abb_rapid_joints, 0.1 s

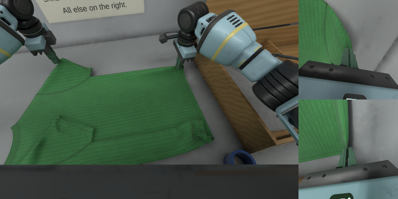R joints 100 15 -65 61 63 -95 117, 647 -131 46, 6 2 -100, 97 23 6, 5. L joints 97 40 -51 67 62 -103 -59, 630 381 91, 5 2 -100, 97 23 5, 2. Torso joints 385. Base. Head 0 57. Camera 192 0 474, 54 0 -84, 0 -100 0
T_ROB_R: MoveAbsJ [100.3,15.0,-65.1,61.0,63.4,-94.9,117.0], vmax, fine, tool0;
T_ROB_R: g_MoveTo 5.2;
T_ROB_L: MoveAbsJ [96.6,39.6,-50.8,67.5,62.1,-102.8,-58.9], vmax, fine, tool0;
T_ROB_L: g_MoveTo 1.7;
Set_torso [384.7];
Set_base [0.0,0.0,0.0];
Set_head [0.0,57.2];

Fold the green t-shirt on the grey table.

T_ROB_R: MoveAbsJ [100.1,17.1,-64.6,65.9,63.2,-95.2,119.2], vmax, fine, tool0;
T_ROB_R: g_MoveTo 6.7;
T_ROB_L: MoveAbsJ [97.3,42.7,-51.5,74.4,64.4,-104.4,-54.9], vmax, fine, tool0;
T_ROB_L: g_MoveTo 0.0;
Set_torso [383.0];
Set_base [-0.1,0.1,0.0];
